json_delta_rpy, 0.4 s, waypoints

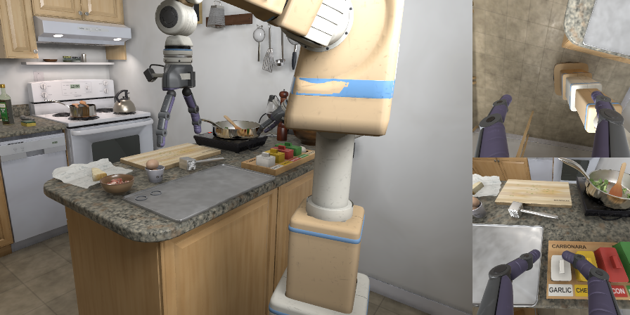R 353 -446 1094, 70 -20 -69, -27 -96 0, 35, tips 0 -26 146, 0 25 147. L 294 285 1221, 0 0 -100, 0 -100 0, 126, tips 0 75 146, 0 -74 147. Base. Camera -115 926 1376, 38 -89 -27, -92 -40 1

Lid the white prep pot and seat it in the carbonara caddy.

{"right": {"position": {"x": 2.2, "y": 7.8, "z": 15.5}, "rotation": {"roll": -0.6, "pitch": -2.8, "yaw": 0.0}, "thumb": {"thumb_x": 0.0, "thumb_y": -0.5, "thumb_z": 0.0}, "index": {"index_x": 0.0, "index_y": -0.1, "index_z": 0.1}}, "left": {"position": {"x": 0.1, "y": 0.3, "z": -0.1}, "rotation": {"roll": -0.1, "pitch": 0.0, "yaw": 0.0}}}
